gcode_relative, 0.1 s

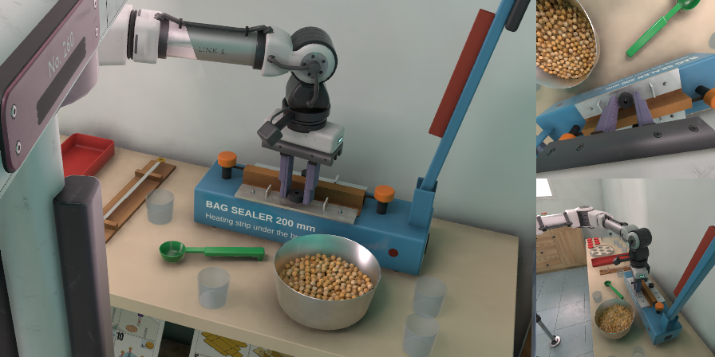R 672 -354 96, 0 0 -100, 39 92 0, 28. Base. Camera -300 -310 710, 85 0 -52, 4 -100 7

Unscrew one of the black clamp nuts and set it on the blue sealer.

G91 G1 X0.0 Y0.0 Z0.0 A0.0 B0.0 C-6.3 S27.7
